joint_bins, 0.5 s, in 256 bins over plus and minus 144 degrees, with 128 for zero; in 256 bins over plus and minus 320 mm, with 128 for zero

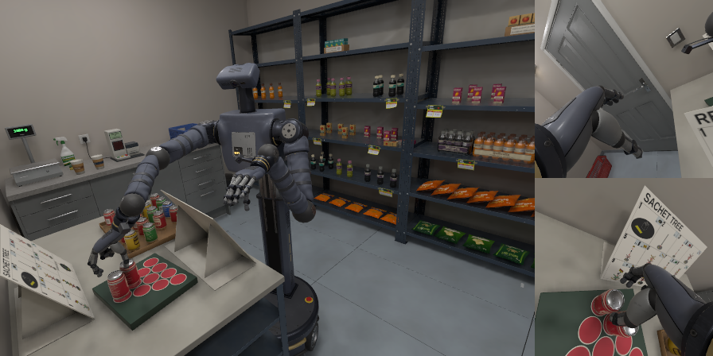R joints 84 6 -102 39 58 -73 88, 748 -150 146, 0 0 -100, 71 -70 0, 62, tips 15 8 124, 24 85 126, 6 85 125, -10 40 66, -21 39 59. L joints 22 15 -4 137 7 -86 13, 538 225 327, 57 0 -82, -82 0 -57, 96, tips 15 12 123, 21 -106 124, 4 -106 125, -13 -107 122, -28 -104 102. Torso joints 802. Base. Camera 1188 694 694, -82 -45 -34, -45 89 -9

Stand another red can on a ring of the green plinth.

129 128 128 129 128 126 127 166 128 128 128 128 128 128 128 128 128 128 128 128 128 128 128 128 128 128 128 128 128 128 255 128 128 128 128 128 128 128 128 128 128 128 128 128 128 128 128 128 128 128
